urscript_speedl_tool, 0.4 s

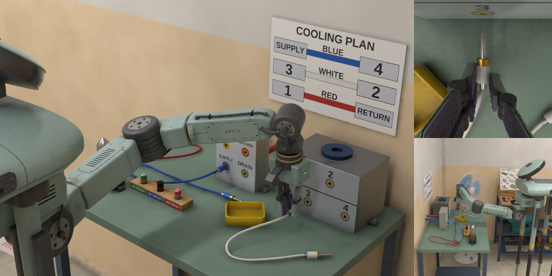R 205 862 1444, 7 99 9, 75 0 -66, 14. Base. Camera 917, 0 42 91, 100 0 0

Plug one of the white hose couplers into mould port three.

speedl(in_tool([0.020, -0.001, 0.002, -0.01, -0.02, -0.02]), a=5)
rq_move(255)
set_base([0.000, 0.000, 0.000])
